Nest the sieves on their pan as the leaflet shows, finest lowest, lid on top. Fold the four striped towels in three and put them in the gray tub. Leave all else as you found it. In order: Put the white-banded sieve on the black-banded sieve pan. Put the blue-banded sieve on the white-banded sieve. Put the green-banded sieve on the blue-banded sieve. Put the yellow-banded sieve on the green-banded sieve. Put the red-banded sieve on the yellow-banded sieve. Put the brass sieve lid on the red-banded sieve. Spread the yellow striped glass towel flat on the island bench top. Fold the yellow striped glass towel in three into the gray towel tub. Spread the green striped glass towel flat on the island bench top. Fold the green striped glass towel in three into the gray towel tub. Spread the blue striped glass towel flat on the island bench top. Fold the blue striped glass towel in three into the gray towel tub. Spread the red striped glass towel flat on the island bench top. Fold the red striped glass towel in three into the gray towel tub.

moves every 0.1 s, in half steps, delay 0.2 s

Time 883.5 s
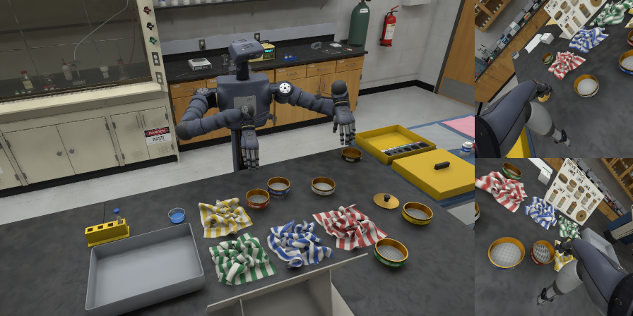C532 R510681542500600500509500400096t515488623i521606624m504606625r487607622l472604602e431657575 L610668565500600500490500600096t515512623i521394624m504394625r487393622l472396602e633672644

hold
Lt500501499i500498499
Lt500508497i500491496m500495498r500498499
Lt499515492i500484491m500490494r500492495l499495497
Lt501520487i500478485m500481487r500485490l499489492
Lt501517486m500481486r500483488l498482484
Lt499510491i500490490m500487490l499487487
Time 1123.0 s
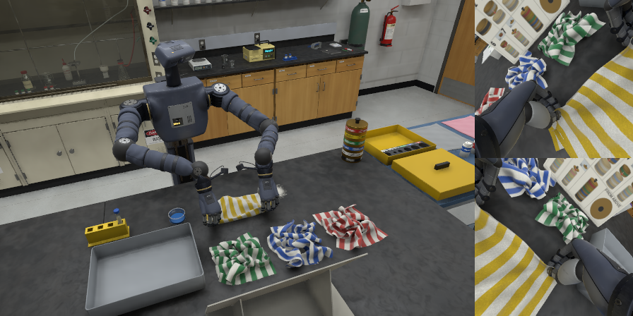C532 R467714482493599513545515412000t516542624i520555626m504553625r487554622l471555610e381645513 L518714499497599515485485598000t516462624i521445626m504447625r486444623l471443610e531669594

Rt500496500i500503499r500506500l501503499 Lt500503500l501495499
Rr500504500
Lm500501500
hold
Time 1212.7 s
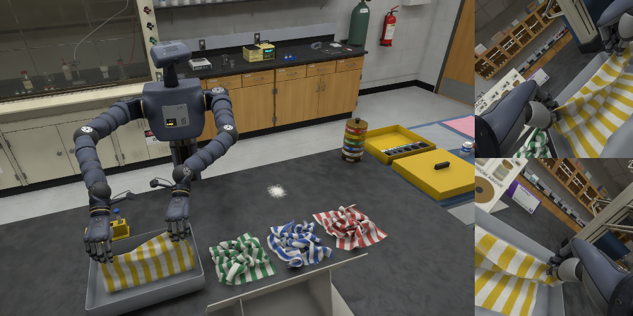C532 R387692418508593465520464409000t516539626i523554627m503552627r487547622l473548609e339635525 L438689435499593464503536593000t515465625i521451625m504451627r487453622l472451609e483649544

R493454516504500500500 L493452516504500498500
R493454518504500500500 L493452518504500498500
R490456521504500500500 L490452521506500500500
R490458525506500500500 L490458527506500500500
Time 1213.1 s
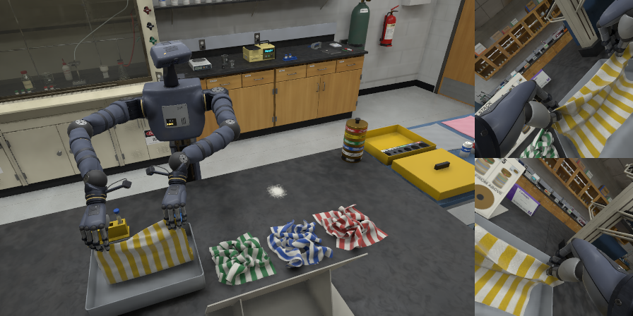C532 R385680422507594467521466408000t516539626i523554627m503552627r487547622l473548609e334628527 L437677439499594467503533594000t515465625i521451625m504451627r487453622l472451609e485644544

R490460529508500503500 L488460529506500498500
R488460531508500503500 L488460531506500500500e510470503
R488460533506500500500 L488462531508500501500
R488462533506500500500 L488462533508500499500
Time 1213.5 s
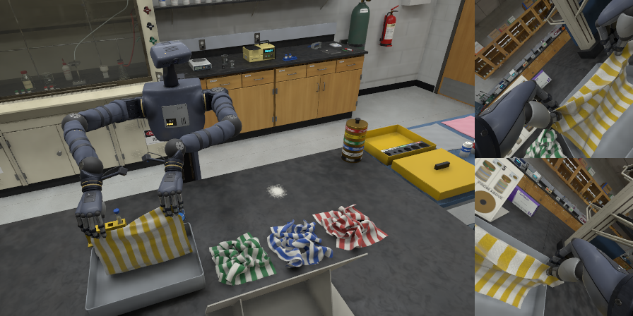C532 R383671428506596471521471407000t516539626i523554627m503552627r487547622l473548609e329622530 L434667444499596471503529595000t515465625i521452625m504451627r487453622l472451609e487639544

R488464533508500503500 L486462533506500498500
R488462531508500503500 L488462531506500500500
R488462531506500502500 L488464531508500501500
R490466529506500500500 L488464529508500501500
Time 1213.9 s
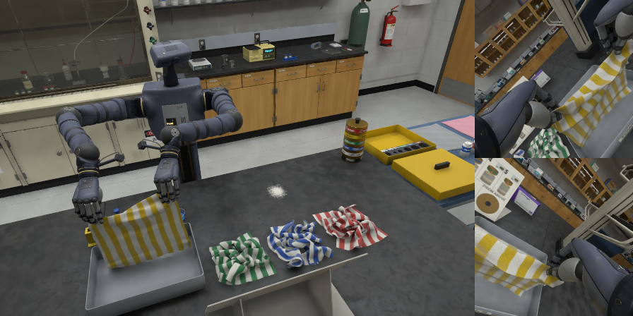C532 R380662435505597476521475406000t516539626i523554627m503552627r487547622l473548609e324617534 L431658452500597475503525597000t515465625i521452625m504451627r487453622l472451609e488633545

R490474521506500500500 L490474521
R495484514 L495484514
R498494506 L498494506502500500500
R500498500 L500498500
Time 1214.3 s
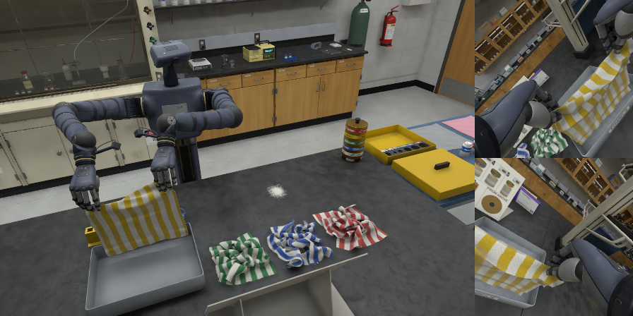C532 R378655441504598480521479405000t516540626i523554627m503552627r487547622l473548609e320613537 L429651458499598480503521598000t515465625i521452625m504451627r487453622l472451609e488629545

hold
hold
hold
hold
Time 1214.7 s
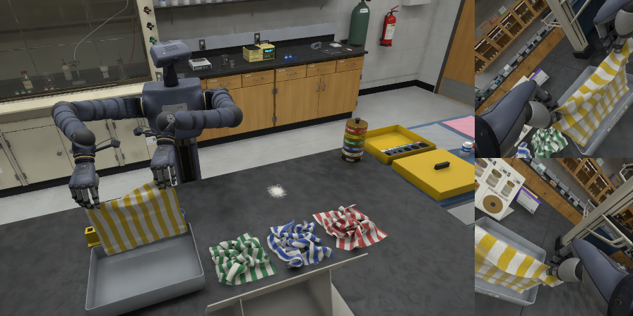C532 R378654442504598480522480404000t516540626i523554627m503552627r487547622l473548609e319612537 L429651459499598480503520598000t515465625i521452625m504451627r487453622l472451609e488628545

hold
hold
hold
hold
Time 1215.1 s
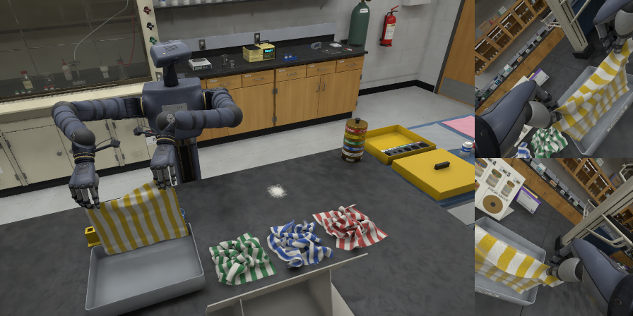C532 R378654442504598480522480404000t516540626i523554627m503552627r487547622l473548609e319612537 L429650459499598480503520598000t515465625i521452625m504451627r487453622l472451609e488628545

hold
hold
hold
hold
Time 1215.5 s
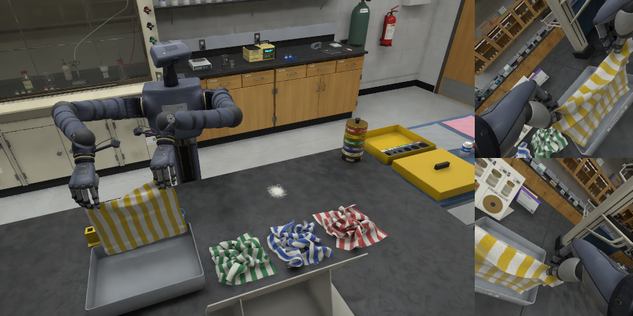C532 R378654442504598480522480404000t516540626i523554627m503552627r487547622l473548609e319612537 L429650459499598480503520598000t515465625i521452625m504451627r487453622l472451609e488628545

hold
hold
hold
hold
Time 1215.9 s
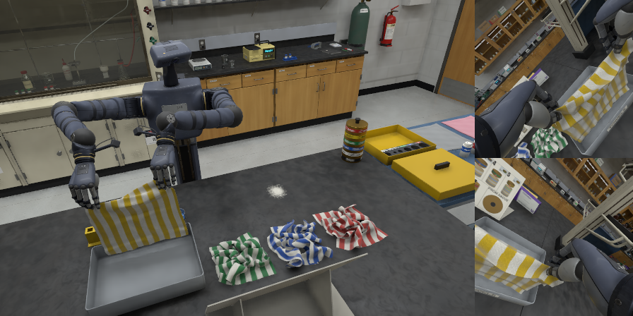C532 R378654442504598480522480404000t516540626i523554627m503552627r487547622l473548609e319612537 L429651459499598480503520598000t515465625i521452625m504451627r487453622l472451609e488628545

hold
hold
hold
hold
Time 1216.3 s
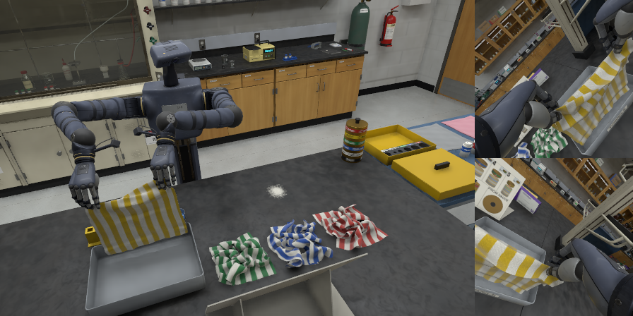C532 R378654442504598480522480404000t516540626i523554627m503552627r487547622l473548609e319612537 L429650459499598480503520598000t515465625i521452625m504451627r487453622l472451609e488628545

hold
hold
hold
hold
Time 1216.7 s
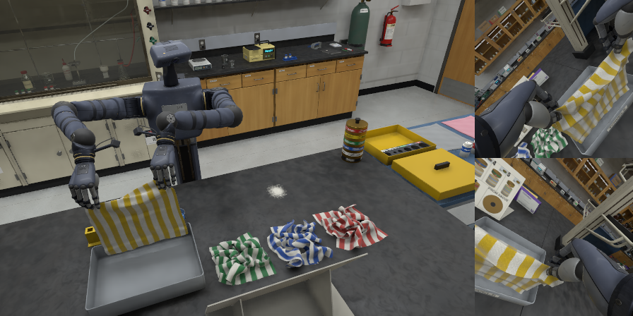C532 R378654442504598480522480404000t516540626i523554627m503552627r487547622l473548609e319612537 L429650459499598480503520598000t515465625i521452625m504451627r487453622l472451609e488628545

hold
hold
hold
hold
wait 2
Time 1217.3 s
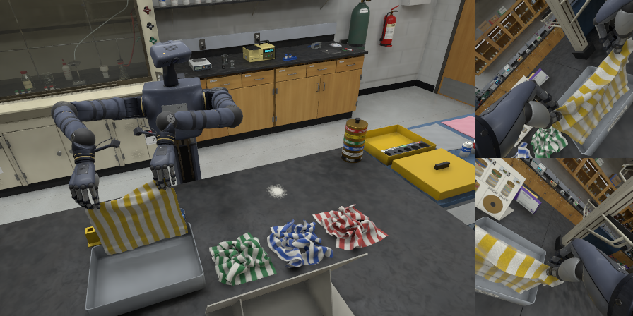C532 R378654442504598480522480404000t516540626i523554627m503552627r487547622l473548609e319612537 L429650459499598480503520598000t515465625i521452625m504451627r487453622l472451609e488628545

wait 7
R500488500 L500490500
R500472500 L500476502
R502446502e510476507 L500456502
R502428504 L502440504e488464503
